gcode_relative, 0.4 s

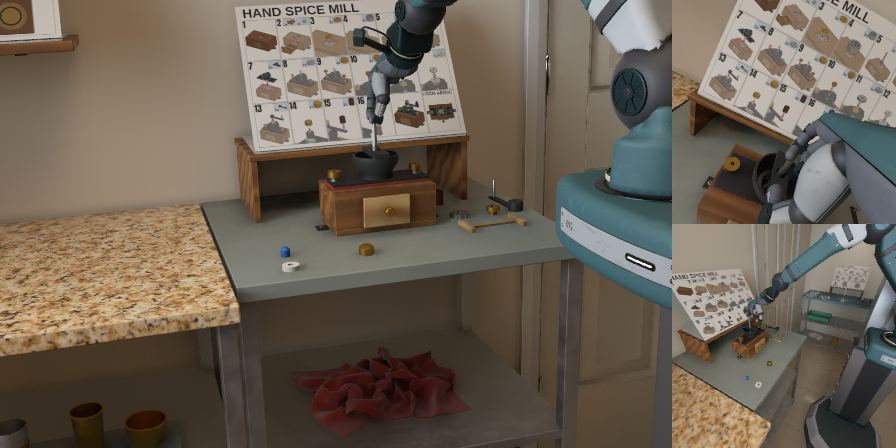R 195 -635 1033, 26 -5 -96, -17 -99 1, 21, tips 17 22 107, 16 73 108, 6 43 74. Base. Camera 604 750 1273, -23 -93 -28, -97 25 -5

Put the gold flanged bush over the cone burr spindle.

G91 G1 X-71.5 Y0.6 Z-43.6 A0.1 B3.2 C-2.6 S21.5
